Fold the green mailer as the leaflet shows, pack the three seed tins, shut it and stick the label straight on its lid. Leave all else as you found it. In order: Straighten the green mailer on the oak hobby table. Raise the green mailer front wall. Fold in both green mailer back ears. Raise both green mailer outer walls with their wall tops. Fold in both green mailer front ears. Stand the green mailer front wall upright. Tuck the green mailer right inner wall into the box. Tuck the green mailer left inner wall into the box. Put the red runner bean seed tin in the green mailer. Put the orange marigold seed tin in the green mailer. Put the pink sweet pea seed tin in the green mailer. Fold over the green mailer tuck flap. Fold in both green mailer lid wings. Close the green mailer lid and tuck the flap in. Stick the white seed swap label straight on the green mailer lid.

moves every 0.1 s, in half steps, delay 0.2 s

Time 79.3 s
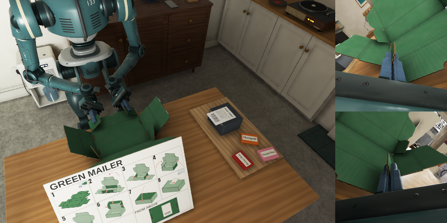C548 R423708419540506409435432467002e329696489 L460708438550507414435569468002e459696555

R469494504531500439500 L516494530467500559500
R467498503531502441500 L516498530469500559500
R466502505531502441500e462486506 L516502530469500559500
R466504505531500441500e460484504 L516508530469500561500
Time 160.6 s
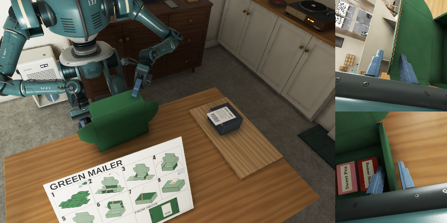C548 R424707401530578446412500452030e332662429 L471660411478528406483593531034e513662529

R476416528502482498500 L532486570517500508500
R480414500505466497500 L544500546531498517500
R486424468505452497500 L547514512542498523500
R491432453505442497503 L543522489548498526500
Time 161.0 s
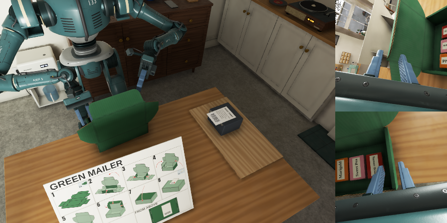C548 R420693407536579450417502444030e327658427 L476658423478534409479590539034e518655539

R493432447505440495500 L541522482550500527500
R491432447506440493500 L538520485550500527500
R488438450503438495500 L535516489549498529500
R491444453501438496500 L533512490549498529500
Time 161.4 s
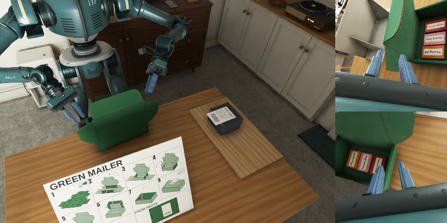C548 R417678397554579472447506415030e314644426 L486662422470559425463565566034e522646535

R499452455500436498500 L532506492550498527500
R505462456498434498500 L534504495550500527503
R511472457494434499500 L533500497550500527500
R515482456490434498503 L529496498546498524500
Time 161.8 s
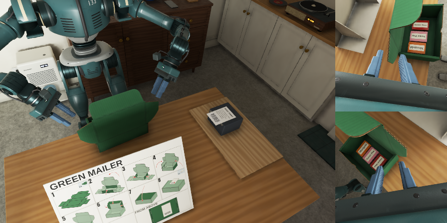C548 R416667386563578501491509401033e316638423 L493664420457575450453528583034e520642521

R517488457490438498500 L516494499530498514500
R515492458490442500500
R508494471492460500500
R503498486496482501500 L502502500
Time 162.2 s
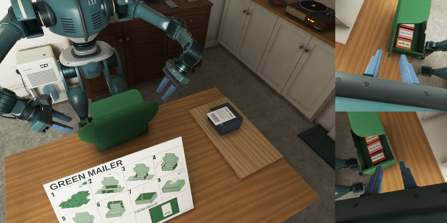C548 R419663377557578527538504408036e334636417 L498663419446579471450498587037e515637507

hold
hold
R500502500500502500500
hold
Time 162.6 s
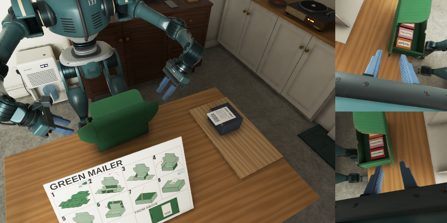C548 R420662375553578532551501414036e345632415 L498663419446579471450498587037e515637507

R502504500 L498504500
R511518506e500504500 L489518494
R520532512e502512502 L480532488502502500500
R525538516502500500500e505514503 L476538487
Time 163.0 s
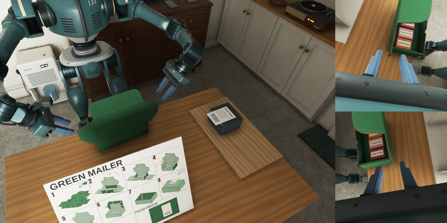C548 R420663375553578532550501413036e345632415 L498664419446579471450498587037e515637507

R525538516502500500488e509518504 L476536487500500502487
R525538516 L476538487500500502500
R521534515 L478534487
R512520509 L485520493
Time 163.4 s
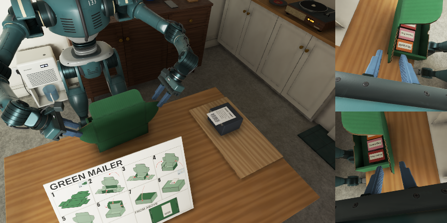C548 R426671378553578533550502413030e346635416 L493672416445579472451497587032e513640505

L495506497
hold
R500498500500500500476 L502500500500502500476
R500500498
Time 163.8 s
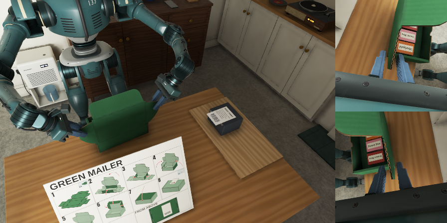C548 R428675380553578533550502413024e347638417 L490676415445579472451497587024e512643504

hold
hold
hold
hold
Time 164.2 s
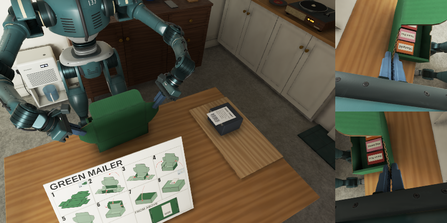C548 R428675380553578533550502413003e348638417 L490676415445579472452497588003e512643504

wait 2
R497500505498522500500 L497500504500478498500
R494500509498542502500 L494500507500458498500
R493500515498550500500 L490500510500450498500
R495500513498550500500 L490498508498450498500
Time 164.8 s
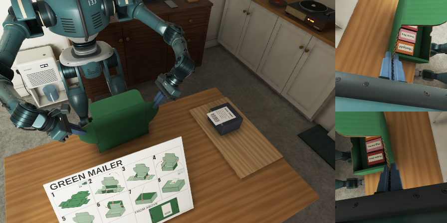C548 R428675380555578529544502410002e344638417 L490676415447579469446497584002e513643506

R497500514498550500500 L489500506498452498500
R499502514500552500500e453494509 L489500504500450498500
R499502514498552500500 L489500504498450498500
R501502515498550500500 L487502505496450497500e507496516
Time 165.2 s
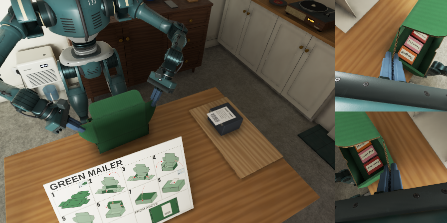C548 R427675383562578506509500400002e329641420 L488676417463579451420500560002e517646517

R501504516496548497500 L487504505495452497500e502502509
R500506518495548495500 L485504505493452496500
R502506519493550494500 L483504505491452496500
R503508517493550492500 L483506503490452498500
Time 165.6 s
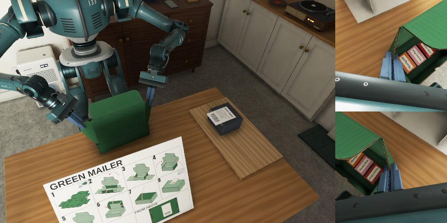C548 R427675386561577480471498404002e322640421 L485676418485577438404502527002e519646521

R505510515495548493500 L484506501488452498500
R507510514496548491500 L484508501488452500500
R508510512496550489500 L484506497487454501500
R508510510496550489500 L486506497487454501500
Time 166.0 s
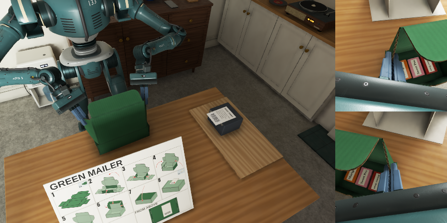C548 R428676390553571454438495421002e324645422 L481677419510572431401505490002e515652518

R511510508497548487500 L487508495487454501500
R509512508495546485500 L486510497484456501500
R502518511488534481500 L487516503477468495500e468530485
R495526515476520479500 L489522512468482487500e483530513
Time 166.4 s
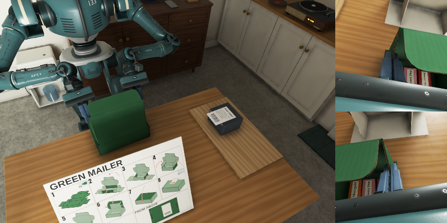C548 R430677393539564433414499449002e334653423 L477678419534565432410501456002e507660510

R488534518466510479500 L490530516461494482500e493532535
R487538516461502480500 L494534519460500477500e495532542
R485542513459498481500e472532529 L496538518461504473500e495530542
R485544511457496483500e478530528 L499540514461506469500e494526538
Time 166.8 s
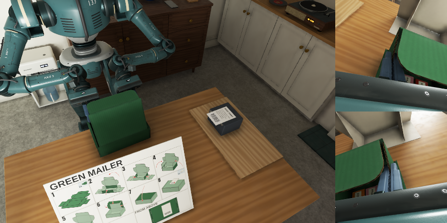C548 R429681397535543417407506464002e336662428 L474682421548544425418494444002e502667512

R486546507456496485500e486530528 L501542513462508468500
R489542506460496487500 L502540511465506470500
R493528503475498495500 L503526507477504481500
R496512499
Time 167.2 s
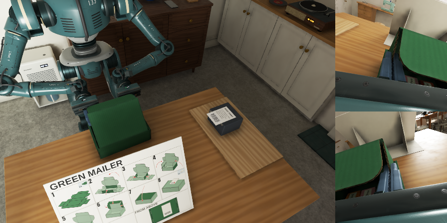C548 R427689400542507410409506458002e332669434 L472690424549509413413495450002e501672520

hold
R498504498502500500500 L502500498
hold
hold
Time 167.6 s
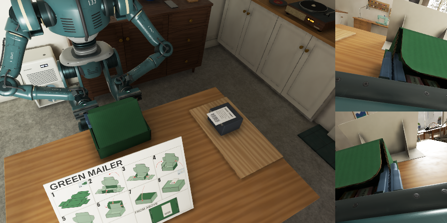C548 R426692401544495410410503456002e332671436 L472693425547497412412497453002e500674522

R498502498502502500518
hold
hold
hold
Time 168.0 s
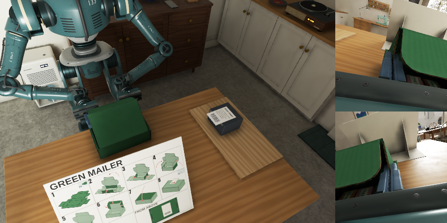C548 R426692401544495410410503456004e332671436 L472693425547497412412497453002e500674522

R496500507
R478502538502498502500
R458500565505494507504
R448492544512482519500e428460493
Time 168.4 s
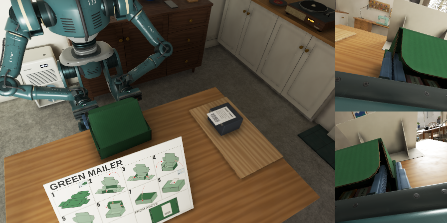C548 R426692401543496410410504457020e331672436 L473693425548497412412497452002e500674522

R444482505518472532508e403416474
R444476484520466539500e395390476
R450474483521462537508
R466466487519458535500
